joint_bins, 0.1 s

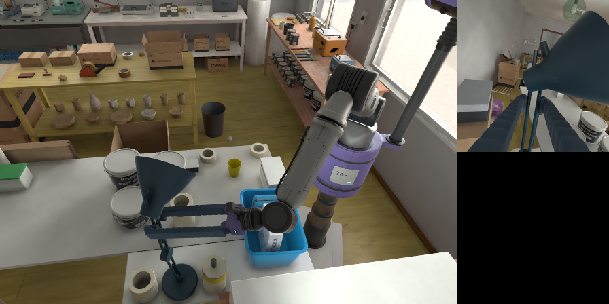R joints 22 52 78 92 -58 120, 825 -690 1312, 5 -93 -36, -99 -8 8, 34. Torso joints 370. Camera 1294 -337 2113, -72 -18 -67, -26 97 2

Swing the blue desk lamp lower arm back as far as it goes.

127 134 115 134 125 114 34 128
